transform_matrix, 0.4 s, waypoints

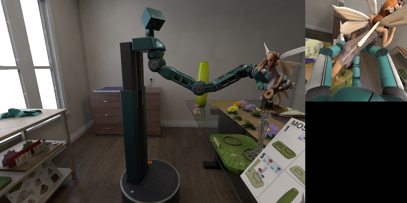R 681 -269 386, -5 -98 -20, -99 7 -12, 38, tips 0 -40 159, 18 10 153, -18 10 152. Base. Camera 415 -1021 458, -34 91 -24, 94 34 -2
matrix: -0.130 -0.990 -0.051 0.681 -0.188 0.075 -0.979 -0.269 0.974 -0.118 -0.196 0.386; gripper: 0.038; thumb: 0.000 -0.040 0.159; index: 0.018 0.010 0.153; middle: -0.018 0.010 0.152
base: 0.000 0.000 0.000

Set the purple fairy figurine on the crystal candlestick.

matrix: -0.133 -0.990 -0.049 0.679 -0.186 0.074 -0.980 -0.268 0.973 -0.121 -0.194 0.385; gripper: 0.023; thumb: 0.000 -0.032 0.158; index: 0.016 0.009 0.152; middle: -0.017 0.010 0.152
